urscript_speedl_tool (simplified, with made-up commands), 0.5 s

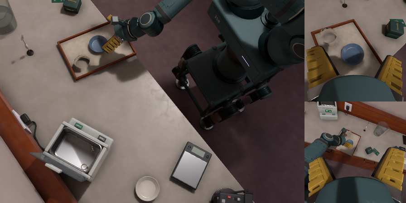R 103 728 790, -61 59 -53, -78 -34 52, 87. L -60 1068 608, -80 59 8, 10 1 99, 87. Camera 1170, 10 94 31, 99 -11 0

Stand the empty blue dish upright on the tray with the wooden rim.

right: speedl(in_tool([0.000, 0.000, 0.000, 0.00, 0.00, 0.00]), a=5)
right: rq_move(1)
left: speedl(in_tool([0.028, -0.001, -0.054, 0.00, 0.00, 0.00]), a=5)
left: rq_move(0)
